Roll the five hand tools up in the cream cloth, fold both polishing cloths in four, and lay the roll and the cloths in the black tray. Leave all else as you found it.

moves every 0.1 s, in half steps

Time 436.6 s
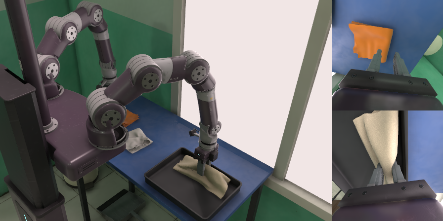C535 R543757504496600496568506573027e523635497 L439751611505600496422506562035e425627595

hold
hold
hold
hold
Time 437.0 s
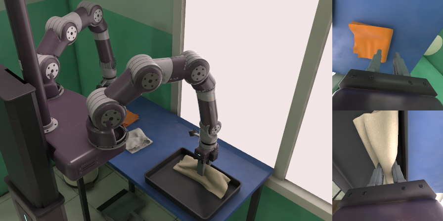C535 R543757504496600496568506573027e523635497 L439751611505600496422506562035e425627595

hold
hold
hold
hold
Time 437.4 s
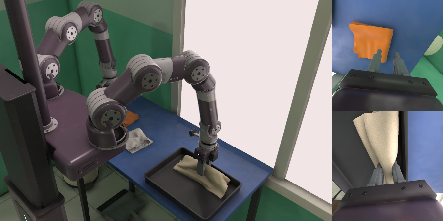C535 R543757504496600496568506573027e523635497 L439751611505600496422506562035e425627595

hold
hold
hold
R499500498500500500505
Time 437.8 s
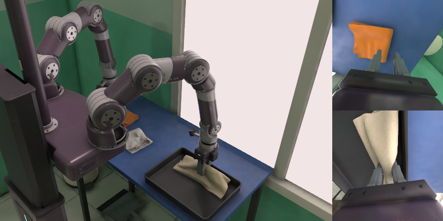C535 R543757504496600496568506573030e523635497 L439751611505600496422506562035e425627595

hold
hold
hold
R498498497500500500506
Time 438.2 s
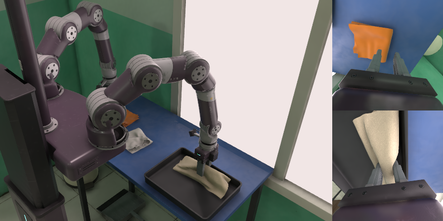C535 R543757504496600496568506573038e523635497 L439751611505600496422507562035e425627595

hold
hold
hold
R497492500
R497482500
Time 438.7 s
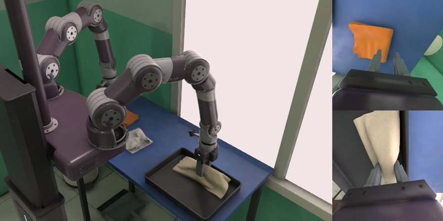C535 R542757504496600496568506573038e523634497 L439751611505600496422506562035e425627595

R496468501
R492456503498500501500
R489450506
R485450510
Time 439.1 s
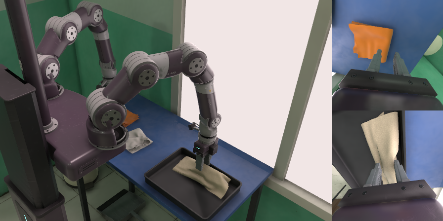C535 R541748505496600495568507573038e520627497 L439751611505600496422506562035e425627595

R475456514501494502500
R468464520501488502500
R464472526501484502500
R461476528503482500500
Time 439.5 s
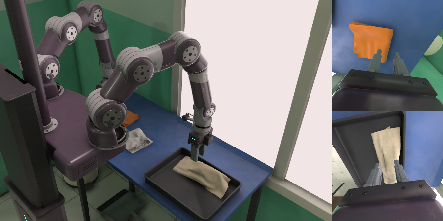C535 R535740509496600495562506578038e515619499 L439751611505600496422506562035e425627595

R461478528503482500500
R464480526501484502500
R474486518500488500500
R483490511502492499500
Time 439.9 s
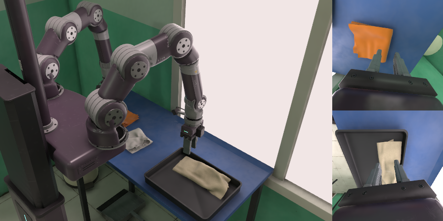C535 R528736515497600496553506585038e509614503 L439751611505600496422507562035e425627595

hold
R497498500501500502500
hold
hold
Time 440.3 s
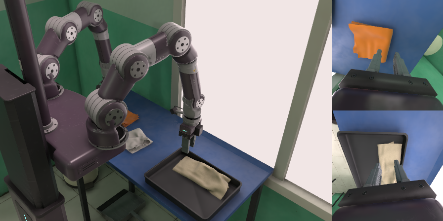C535 R527736515496600496551505586038e508614503 L439751611505600496422507562035e425627595

R505502493500502500505
R509508485502506499518
R517516474503512498500
R526524465502514496514
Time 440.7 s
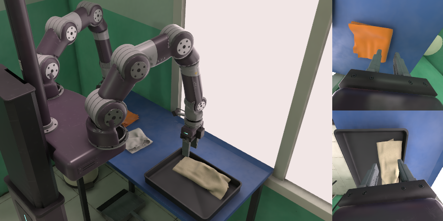C535 R529738513497600498556504583056e511616501 L439751611505600496422507562035e425627595

R532530460502516496500
R532532460502518496510
R529536462502518496500
R527540466502514496500
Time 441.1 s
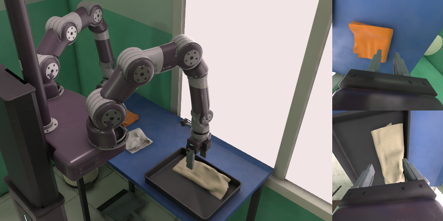C535 R535745505499600499565502576080e518622496 L439751611505600496422507562035e425627595

R519546475
R510548484
R505538491
R501524494
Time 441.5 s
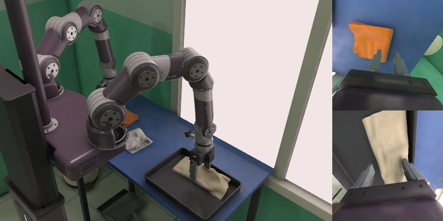C535 R539756501499600500568501573080e522631494 L439751611505600496422506562035e425627595

hold
R499500498
hold
hold
R500500500
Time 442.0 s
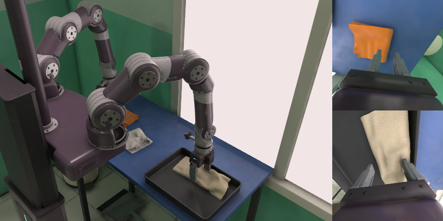C535 R539757500500600500568500573080e523632494 L439751611505600496422507562035e425627595

hold
R497504500500502500500
R497506500
R499508498
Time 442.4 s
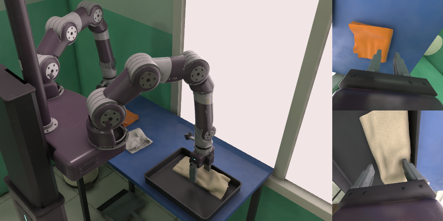C535 R539758501500600500569500573080e523633494 L439751611505600496422506562035e425627595

R499510498
R497510500502500499500
R497510500
R499510498
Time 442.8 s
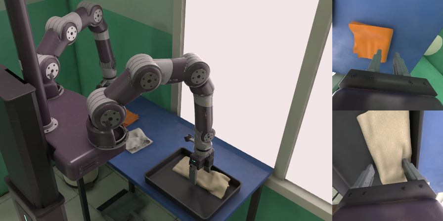C535 R539761501500600500569500573080e524636494 L439751611505600496422506562035e425627595

R499510498
R499508498
R497504500
hold
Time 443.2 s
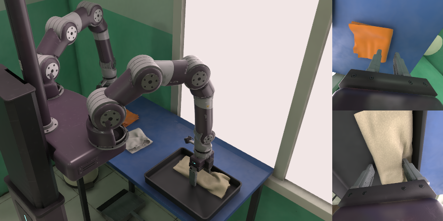C535 R539762501500600500569500573080e524638494 L439751611505600496422506562035e425627595

R499500498
R499500498
hold
hold
R499500498500500500487
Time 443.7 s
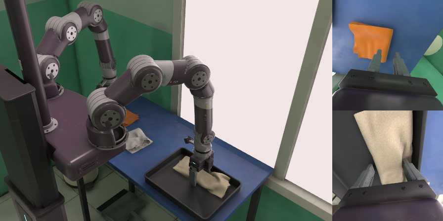C535 R539763501501600500569499573080e524638494 L439751611505600496422506562035e425627595

hold
hold
hold
R497498500498500501490
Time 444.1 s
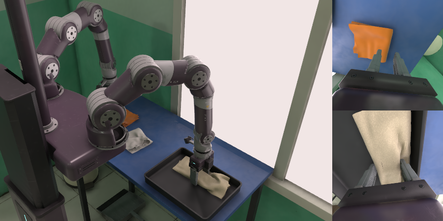C535 R539763501501600500569499573058e524638494 L439751611505600496422507562035e425627595

R497498500498500501490
R499500498500500500494
hold
hold
